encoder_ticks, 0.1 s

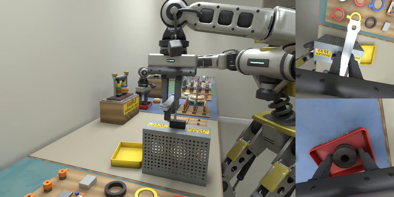R joints 84 60 -99 59 -85 76 -141, 495 -496 18, 0 0 -100, 65 76 0, 63. L joints 107 30 -100 54 103 -97 -97, 577 256 216, 0 0 -100, 86 -51 0, 17. Torso joints 318. Base. Camera 739 704 335, -22 -95 -22, -98 22 2
3006,2730,922,2720,1079,2917,449,63,3262,2389,907,2667,3219,947,944,17,318,0,0,2048

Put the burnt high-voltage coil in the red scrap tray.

3006,2730,922,2720,1078,2917,449,65,3263,2390,908,2667,3219,946,944,0,318,0,0,2048
